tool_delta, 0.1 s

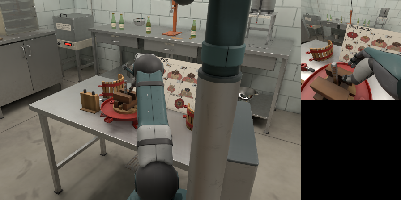R -87 544 1258, -47 82 31, 51 -3 86, 37, tips 15 21 125, 21 73 126, 4 73 125. Base. Camera 716, 0 44 90, 100 -1 0

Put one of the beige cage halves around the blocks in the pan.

R499501482502489492501t500500500i500500500m500501500
